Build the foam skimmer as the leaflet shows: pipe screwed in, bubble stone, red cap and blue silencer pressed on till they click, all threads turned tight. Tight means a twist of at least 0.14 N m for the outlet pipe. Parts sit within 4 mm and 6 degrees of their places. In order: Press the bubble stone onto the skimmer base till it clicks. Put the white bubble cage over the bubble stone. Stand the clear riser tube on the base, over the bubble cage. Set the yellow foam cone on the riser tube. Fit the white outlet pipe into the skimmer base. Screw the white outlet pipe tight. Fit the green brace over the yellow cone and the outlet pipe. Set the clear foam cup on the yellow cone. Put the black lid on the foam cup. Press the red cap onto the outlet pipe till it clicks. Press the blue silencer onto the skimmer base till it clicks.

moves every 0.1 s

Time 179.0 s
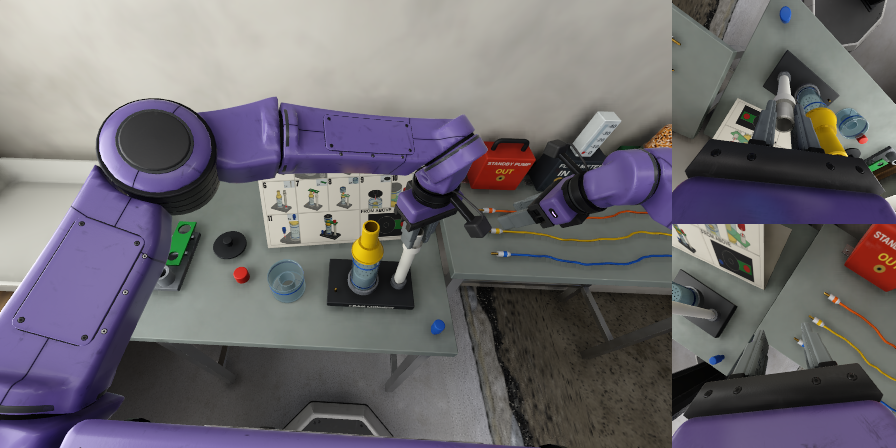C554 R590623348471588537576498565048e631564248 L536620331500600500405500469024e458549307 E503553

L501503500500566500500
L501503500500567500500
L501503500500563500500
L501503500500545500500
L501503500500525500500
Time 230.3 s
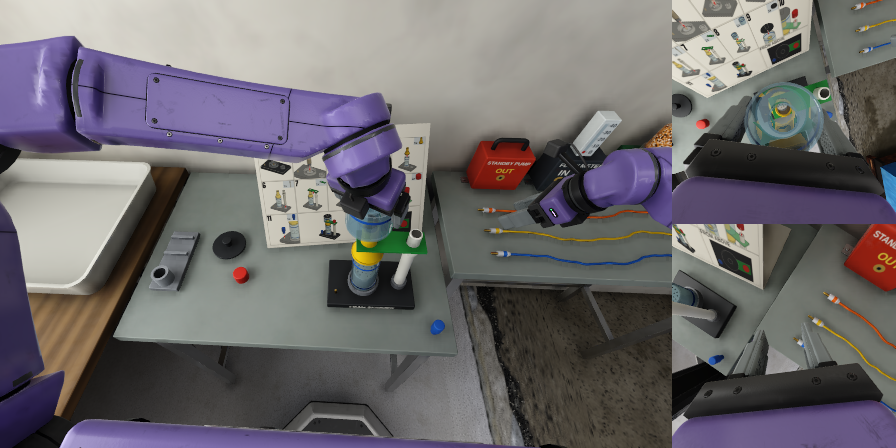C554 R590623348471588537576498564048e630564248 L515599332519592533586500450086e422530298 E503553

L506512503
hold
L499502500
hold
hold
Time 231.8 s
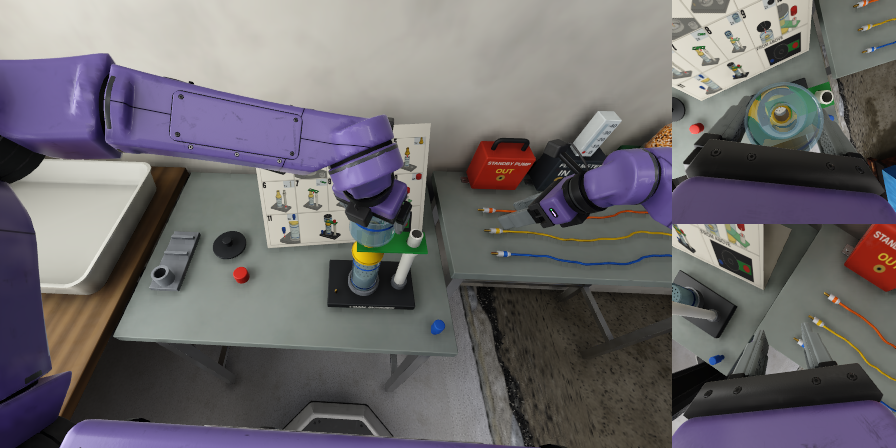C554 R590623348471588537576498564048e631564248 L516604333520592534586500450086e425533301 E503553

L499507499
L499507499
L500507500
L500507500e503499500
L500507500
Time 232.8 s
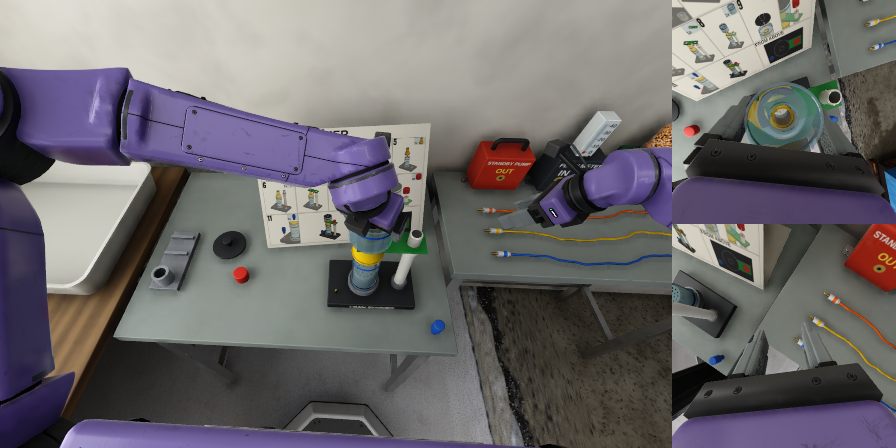C554 R590623348471588537576498565048e631564248 L516611333520592534586500450086e426534302 E503553

L500507499
L500507499
L500507500
L500507500
L500507500
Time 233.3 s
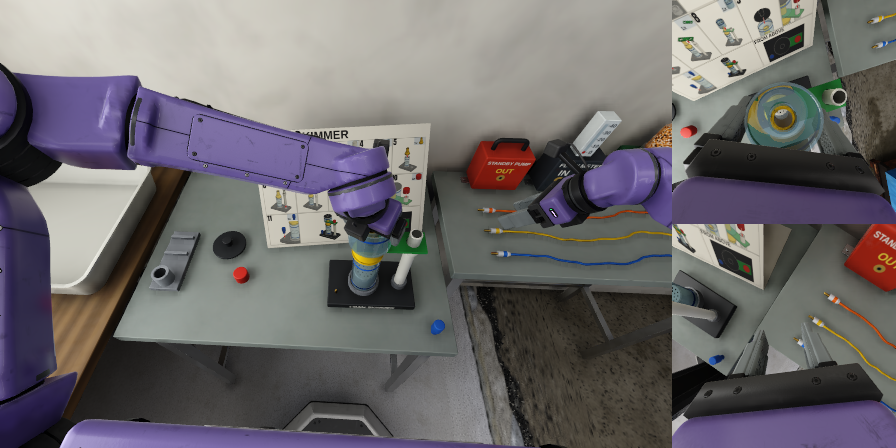C554 R590623348471588537576498565048e631564248 L516614333520592534586500450086e426535303 E503553

L500506500
hold
hold
L500500500500500500500
hold
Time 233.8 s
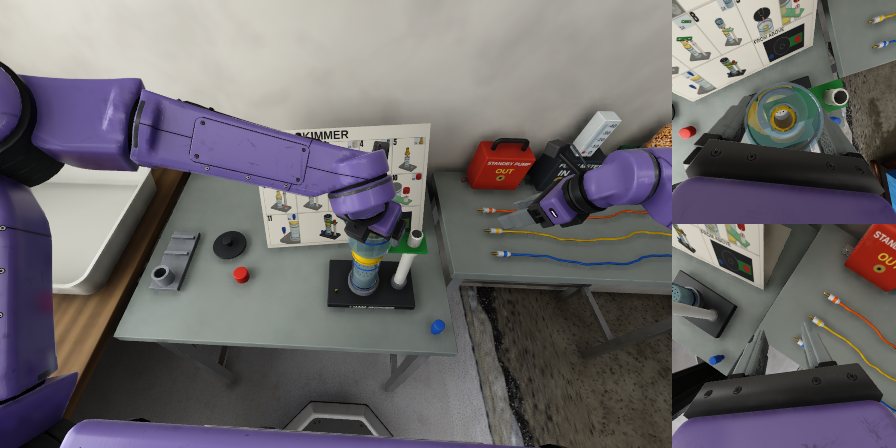C554 R590623348471588537576498565048e631564248 L516614333520592534586500450086e427536303 E503553

hold
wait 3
L500500500500500500510
hold
hold
L498496498
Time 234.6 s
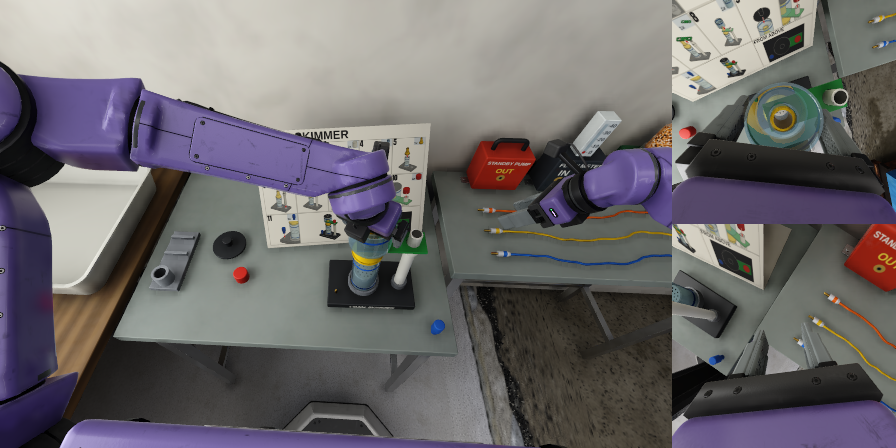C554 R590623348471588537576498565048e631564248 L516615333520592534586500450094e427536303 E503553

L497491496
L494481493
L490471489
L478466488500499500500
L462467488500498500485
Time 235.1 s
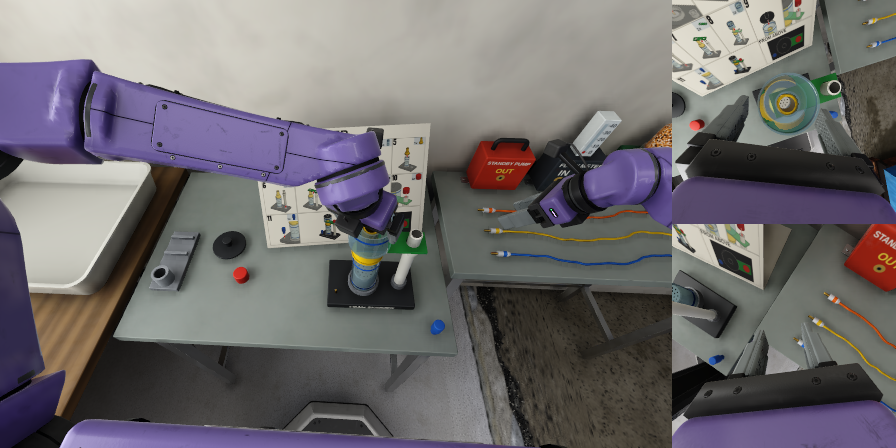C554 R590623348471588537576498565048e631564248 L511605329520592534587500450094e421532299 E503553

L447475492500496500500
L438484496500494500474
L437501503500492501500
L440517510500491501489
L445531516500489501500
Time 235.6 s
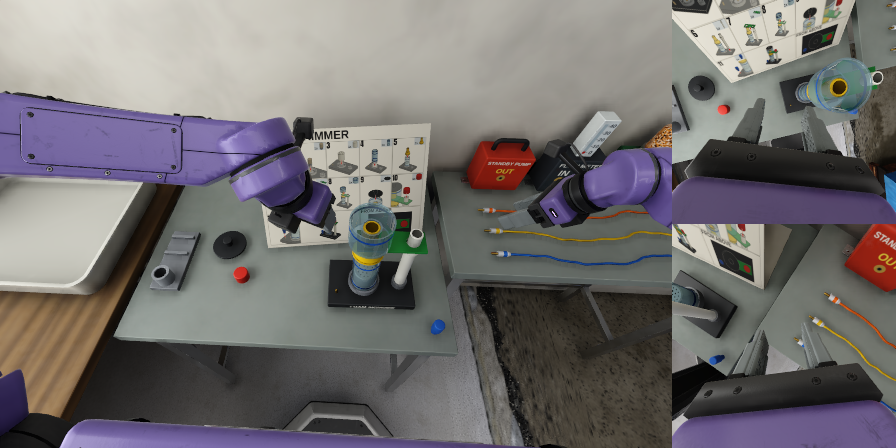C554 R590623348471588537576498565048e631564248 L487603330517592537591500458052e400532289 E503553

L449539519501489500500
L450542520501489500500
L450543520501489500500
L450543520501489500500
L450543520501488500500
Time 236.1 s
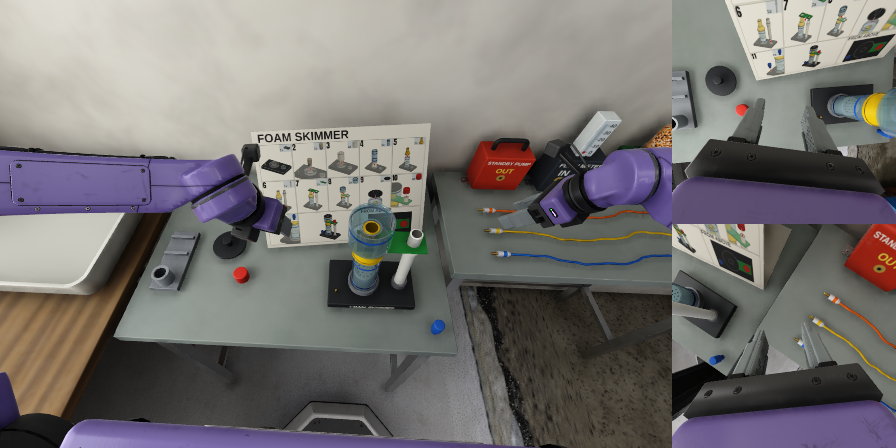C554 R590623348471588537576498565048e631564248 L466620339511591540596500474052e388542285 E503553

L451543520501488500500
L451542520501488501500
L451542520501489501500
L450542521501489500500
L450543520501489500500
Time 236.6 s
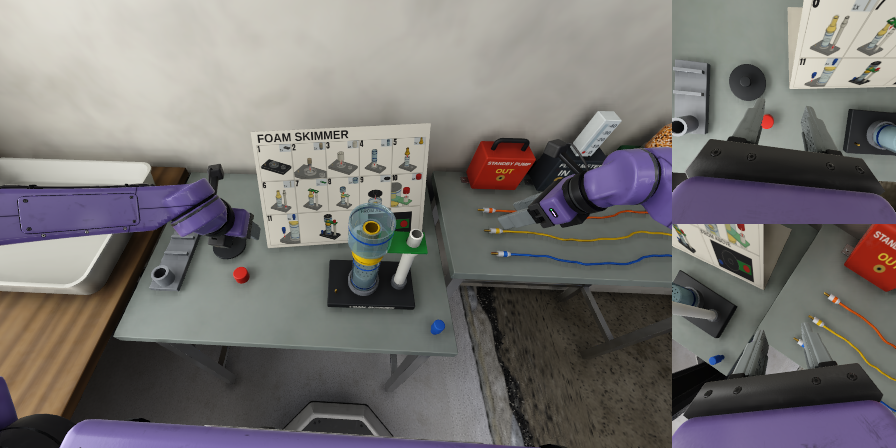C554 R590623348471588537576498565048e631564248 L445638347504591542600500490052e380553281 E503553

L450543520501490500500
L454541519501493500500
L459539518501495500500
L470532515
L482525512
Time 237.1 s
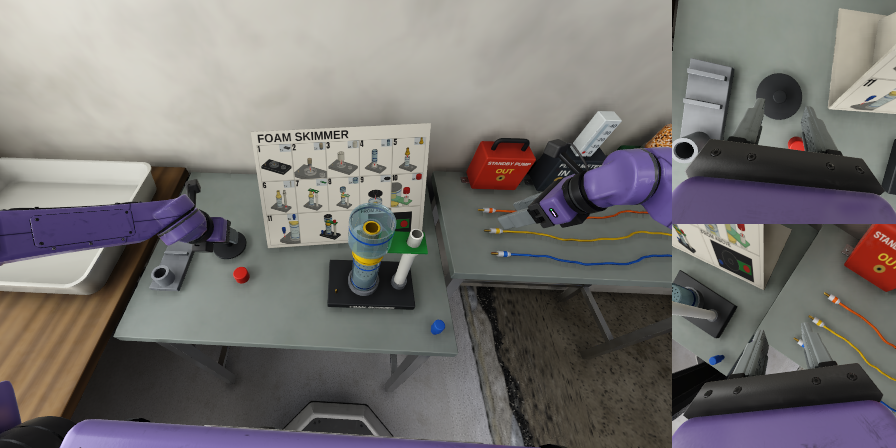C554 R590623348471588537576498565048e631564248 L428655355501590543600500499052e377561280 E503553

L493515507
hold
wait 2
L500500500
hold
hold
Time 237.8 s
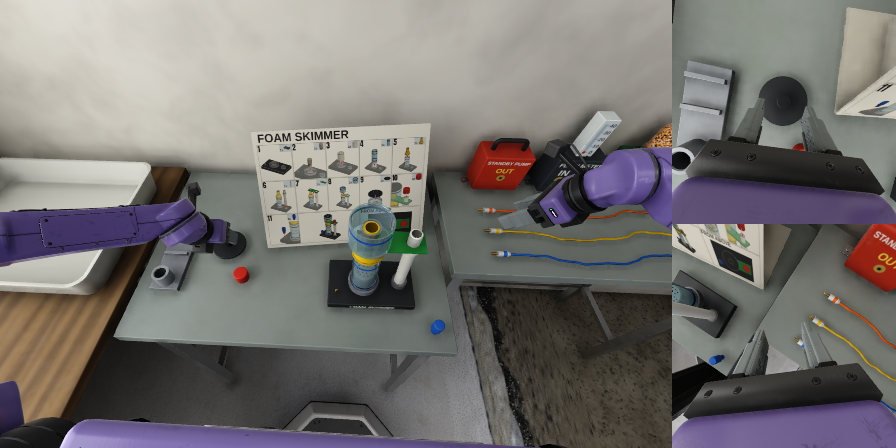C554 R590623348471588537576498565048e631564248 L427657356501590543600500499052e378562282 E503553

L500505503
L500511506501499501500
L500518509
L500521510
L500520509
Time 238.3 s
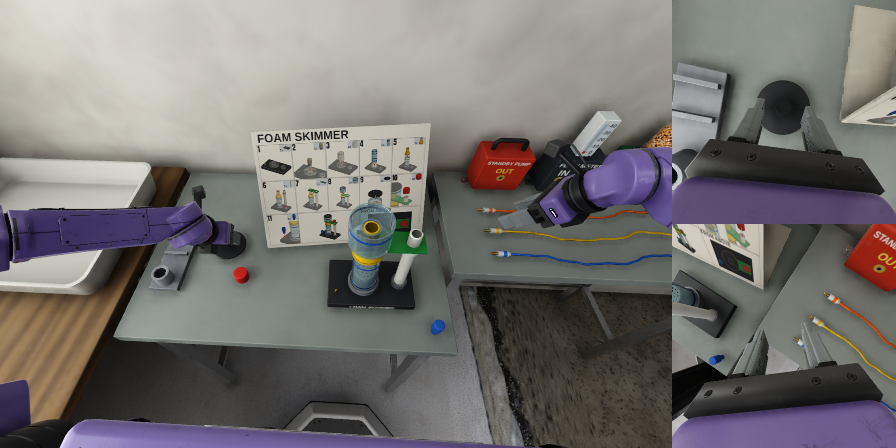C554 R590623348471588537576498564048e631564248 L427663359499590544600501500052e380564285 E503553

L500515507
L500509504
hold
hold
hold
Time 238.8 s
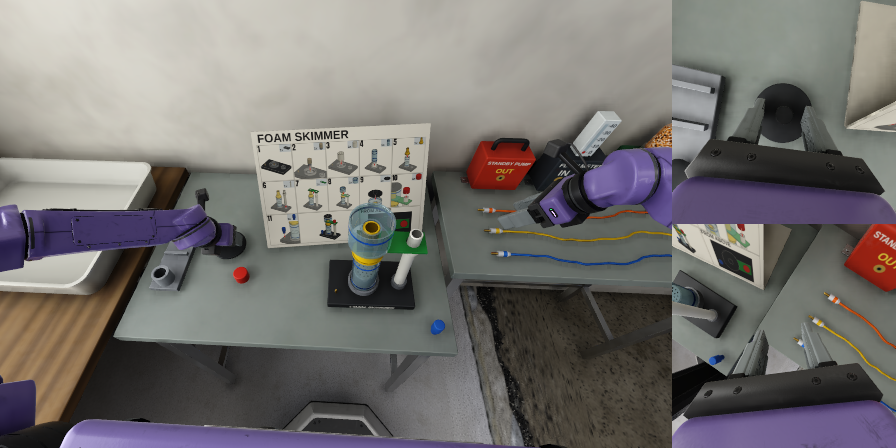C554 R590623348471588537576498564048e631564248 L427667361499590544600501500052e382565288 E503553

L500500500500500500462
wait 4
L500500500500500500491
hold
hold
L500494500
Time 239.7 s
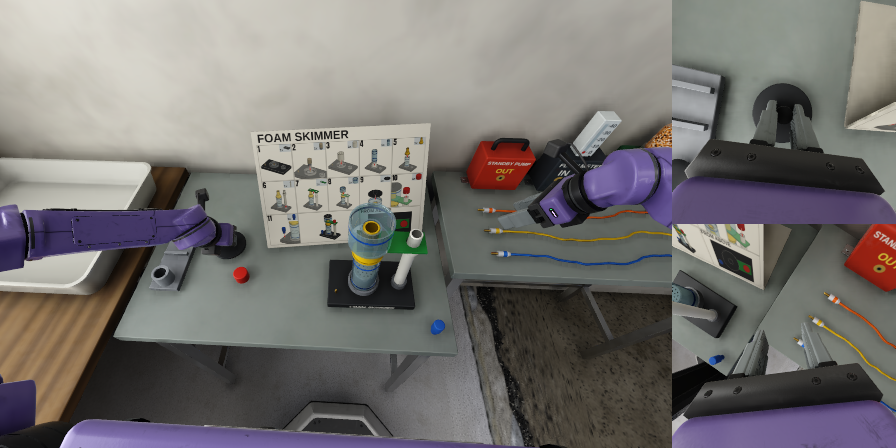C554 R590623348471588537576498565048e631564248 L427667361499590544600501500022e382565288 E503553

L502487500
L509474498
L518463496
L528455493500501500500
L536451491500503500500
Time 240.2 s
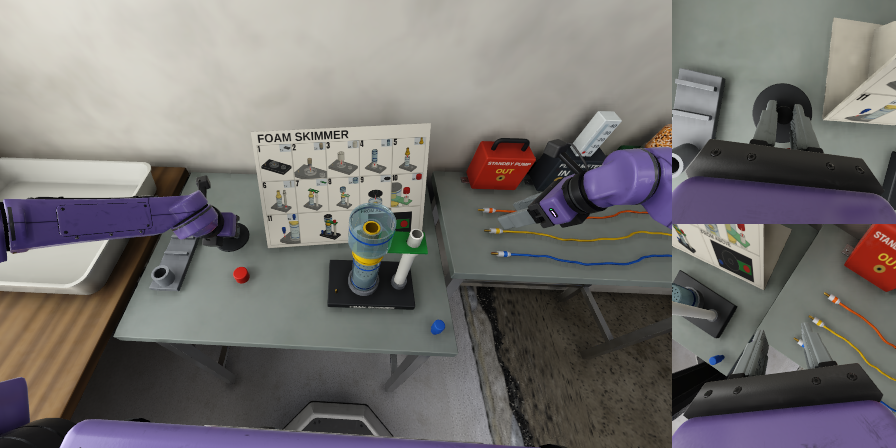C554 R590623348471588537576498565048e631564248 L433654359500590544600501499022e382561286 E503553

L542451488500505500500
L545452487500508500500
L547454486500509500500
L548455485499510500500
L548455485499511500500
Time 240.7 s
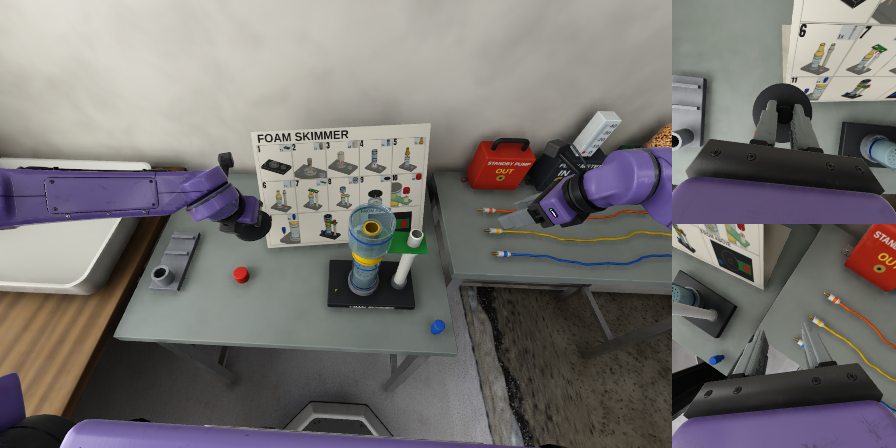C554 R590623348471588537576498565048e631564248 L452634354505590544599501488022e385551287 E503553

L548455484500511500500
L548455484500512499500
L548454484500511500500
L548455485500511500500
L548455485500511500500
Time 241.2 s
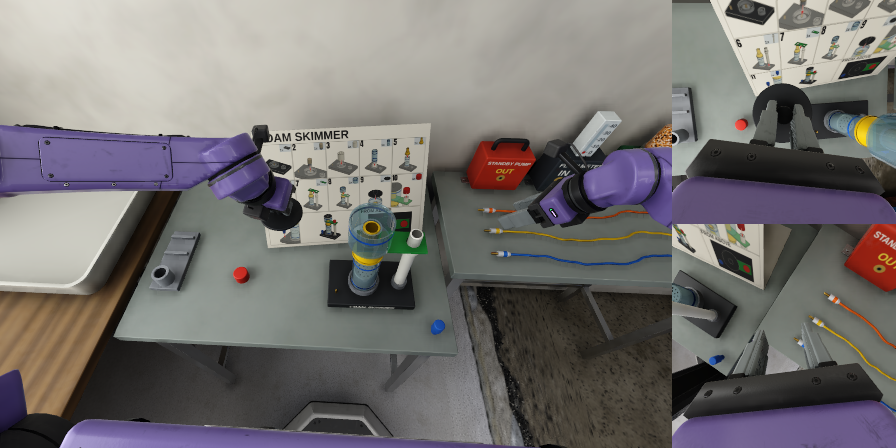C554 R590623348471588537576498564048e631564248 L473614347512590543596501472022e393541289 E503553

L548455486500512499500
L549455488500512499500
L550457488500511500500
L552460487500511500500
L555472483500510500500
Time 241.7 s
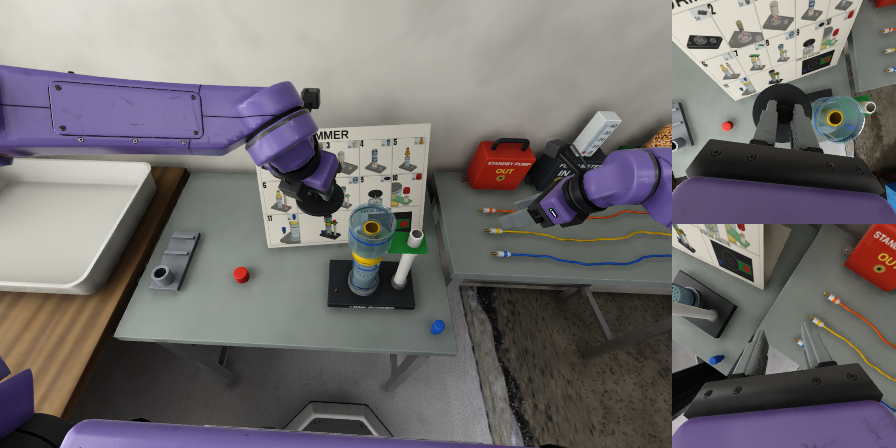C554 R590623348471588537576498564048e631564248 L494596342518590540590501456022e405532292 E503553

L558484478500509499500
L556497475500506499500
L549504476500504499500
L535510482
L520512490
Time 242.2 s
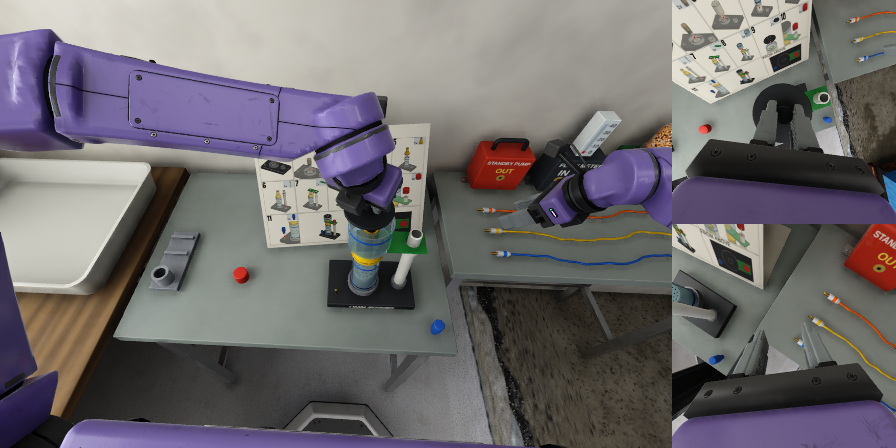C554 R590623348471588537576498564048e631564248 L514596333521590538587501450022e420529296 E503553

L508509495
L502505498
hold
hold
hold
hold
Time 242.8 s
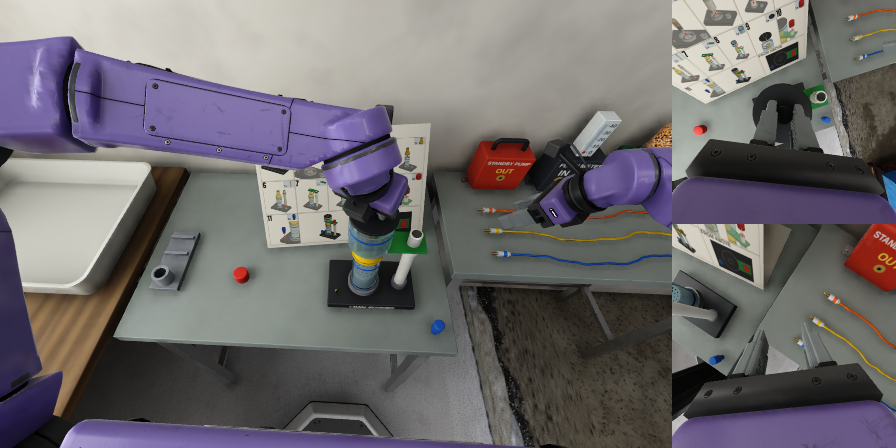C554 R590623348471588537576498565048e631564248 L515598332522590538586500450022e423529298 E503553

hold
hold
L499502500
L499504501
L500506501
L500506501
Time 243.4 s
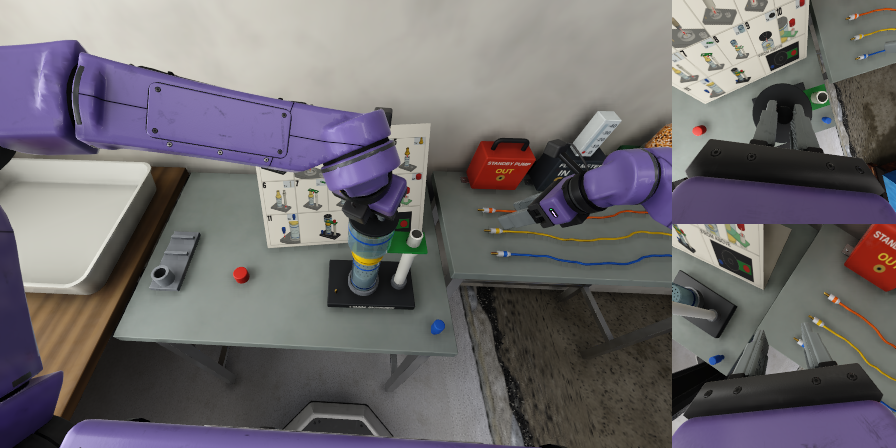C554 R590623348471588537576498565048e631564248 L515599332522590538586500450022e423530298 E503553

L500506500
L499506500
L499506499
L500506500
L500504500
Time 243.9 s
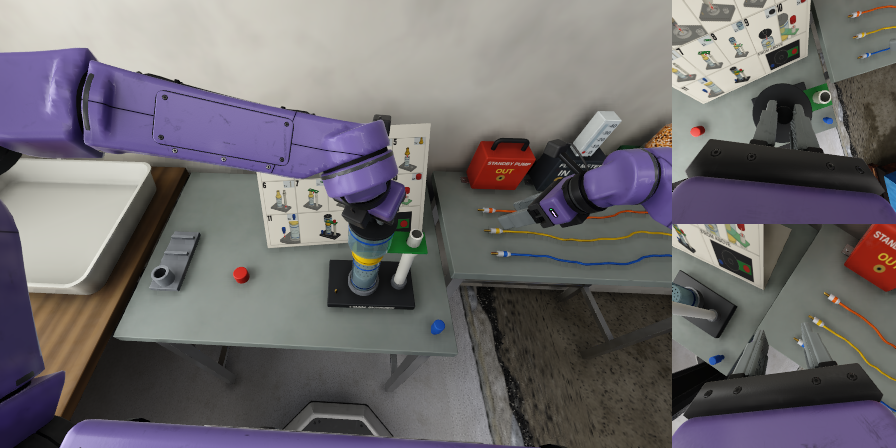C554 R590623348471588537576498565048e631564248 L515602332522590539586500450022e423530299 E503553

hold
L500500500
hold
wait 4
L500500500500500500517
hold
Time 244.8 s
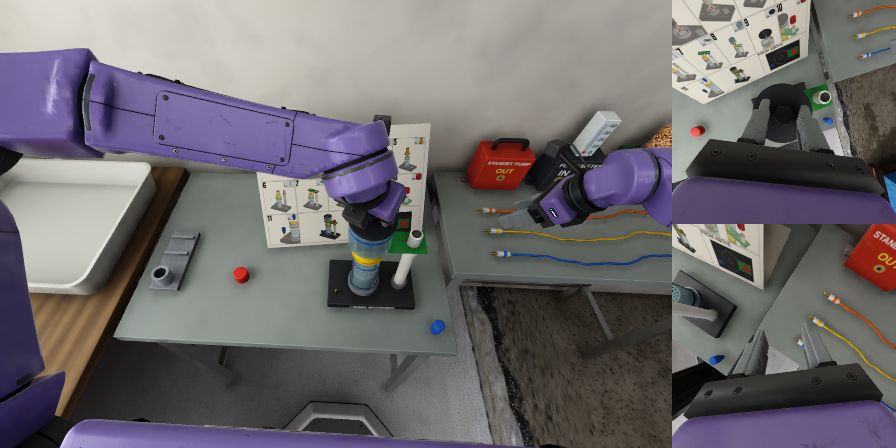C554 R590623348471588537576498565048e631564248 L515602332522590539586500450039e423530299 E503553

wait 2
L499498499
L498492496
L492487494
L481485492
L467488493499499501506
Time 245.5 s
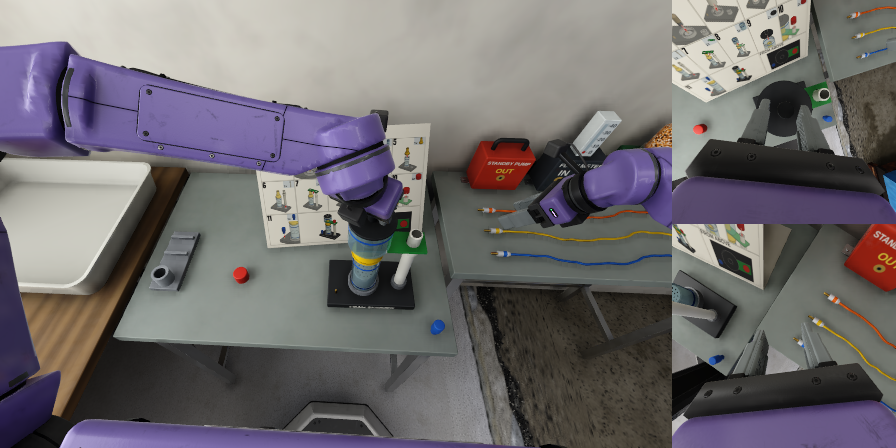C554 R590623348471588537576498565048e631564248 L513599331522590539586500450039e420529297 E503553

L451497495498497501500
L440508498497495501514
L436521500495493501500
L438532501495491502508
L443542501495490502500
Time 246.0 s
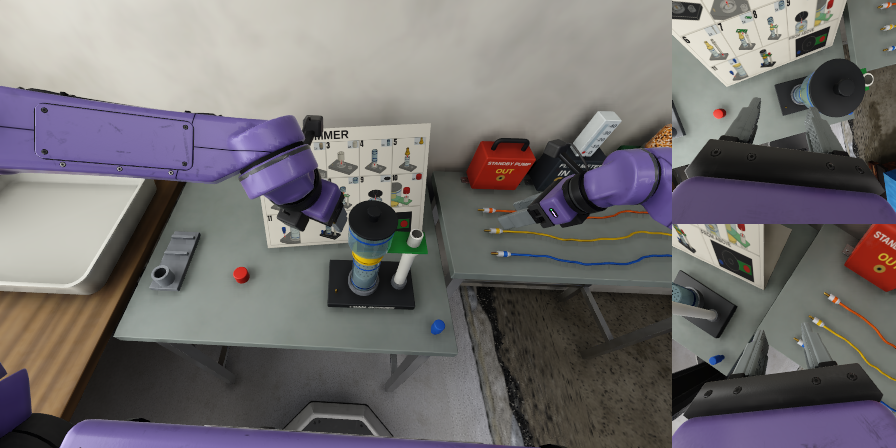C554 R590623348471588537576498565048e631564248 L490603330518591536590499456063e401533290 E503553

L447548501495490503500
L450551501494490503500
L451552501494491502500
L451553501495491502500
L451553501495491502500
